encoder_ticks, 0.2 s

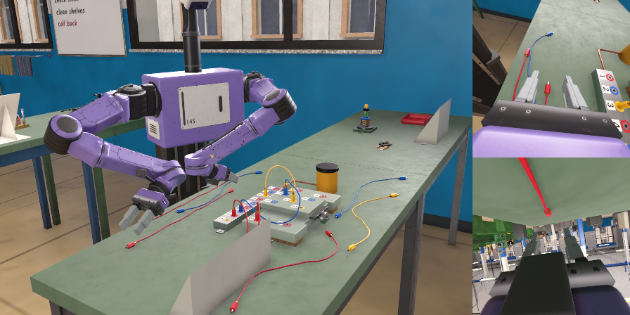R joints 78 65 58 134 -93 -156 32, 360 -378 60, 35 -79 -50, 91 40 0, 48. L joints 88 -12 57 103 -11 -126 88, 164 65 61, -36 79 -50, 91 41 0, 48. Torso joints 833. Base. Camera 1517 -715 605, -82 49 -29, 52 85 -3
2936,2789,2704,3577,991,276,2411,48,3053,1915,2695,3225,1918,618,3049,48,833,0,0,2048

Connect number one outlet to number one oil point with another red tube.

2914,2765,2695,3546,941,321,2391,26,3023,1905,2675,3196,1891,626,3036,26,833,0,0,2048
